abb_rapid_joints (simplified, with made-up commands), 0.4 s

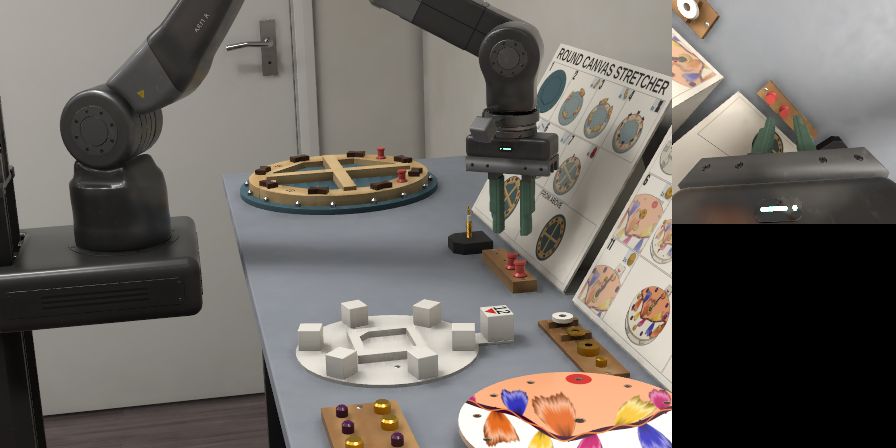R joints 23 50 68 0 62 -78, 581 -295 77, 0 1 -100, -81 58 0, 26. Torso joints 487. Base. Camera 161 -1666 488, 13 95 -27, 99 -15 -5
MoveAbsJ [23.3,49.9,67.5,0.4,62.4,-77.8], v10, fine, tool0;
g_MoveTo 26.3;
Set_torso [487.2];
Set_base [0.0,0.0,0.0];

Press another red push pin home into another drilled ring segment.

MoveAbsJ [23.3,51.2,68.2,0.1,60.4,-77.5], v40, fine, tool0;
Set_base [-0.1,0.0,0.0];
